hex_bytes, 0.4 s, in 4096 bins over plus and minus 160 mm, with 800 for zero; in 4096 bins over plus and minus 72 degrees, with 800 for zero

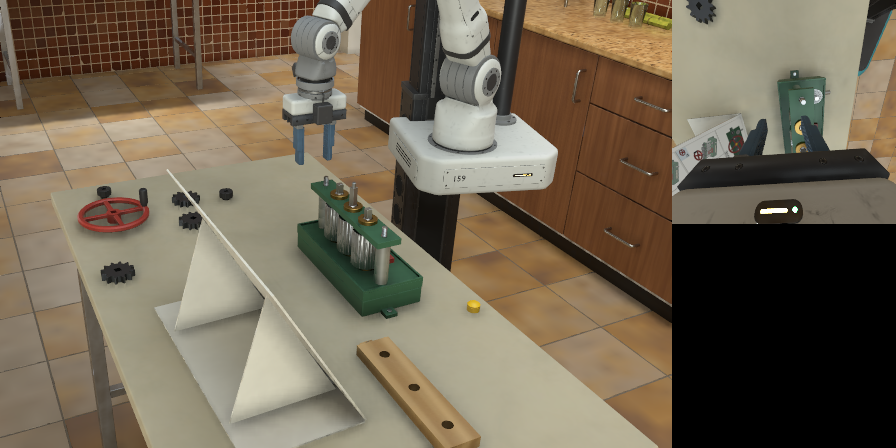R -22 558 1340, 0 100 0, 89 0 45, 48. Base. Camera 776, 2 47 89, 100 -4 0

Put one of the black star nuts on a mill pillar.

C237149BF800800800909800800800
